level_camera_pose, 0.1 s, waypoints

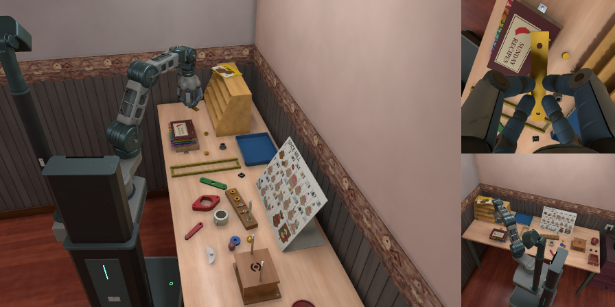R -191 949 1648, 1 100 3, 100 -1 -4, 19, tips 0 -18 158, 21 0 157, 0 20 158, -19 0 158. Base. Camera 1184, 1 61 79, 100 -1 0
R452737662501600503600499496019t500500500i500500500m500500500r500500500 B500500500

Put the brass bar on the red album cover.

R451741662501600502599499489005t500516492i478500488m500477487r523500487
